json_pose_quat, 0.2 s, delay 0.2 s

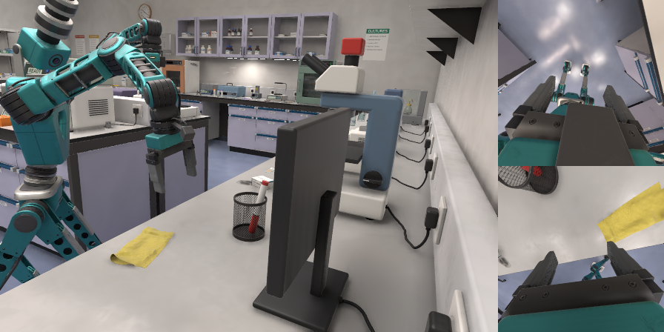R 439 -532 129, 15 7 -99, -79 -58 -17, 94. L 410 -11 316, 0 0 -100, 0 -100 0, 94. Camera 363 -1320 388, 31 91 -27, 95 -30 5
{"right": {"position": [0.439, -0.532, 0.129], "rotation": [0.067, -0.888, 0.451, -0.053], "gripper": 0.094}, "left": {"position": [0.410, -0.011, 0.316], "rotation": [0.000, 1.000, 0.001, 0.000], "gripper": 0.094}}

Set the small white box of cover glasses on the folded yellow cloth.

{"right": {"position": [0.487, -0.474, 0.182], "rotation": [0.152, -0.761, 0.626, -0.073]}}
